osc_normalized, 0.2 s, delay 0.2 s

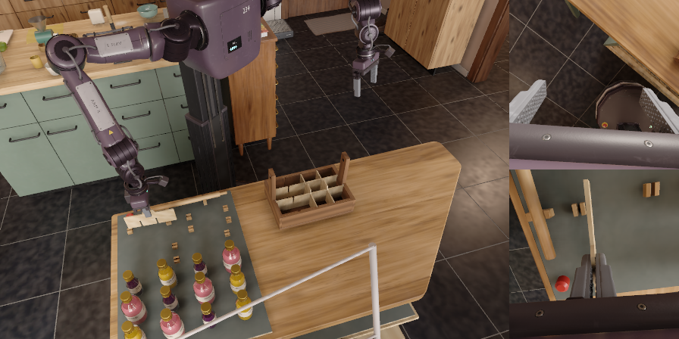R 149 -535 110, 0 0 -100, 78 -63 0, 3. L 473 312 283, 17 0 -99, -3 -100 0, 110. Base. Camera 947 -859 1070, -48 52 -71, 77 64 -5

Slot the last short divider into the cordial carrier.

[0.255, 0.115, 0.102, 0.002, 0.001, -0.193, 0.99, 0.000, 0.000, 0.000, 0.000, 0.000, 0.000, -1.00, 0.000, 0.000, 0.000]
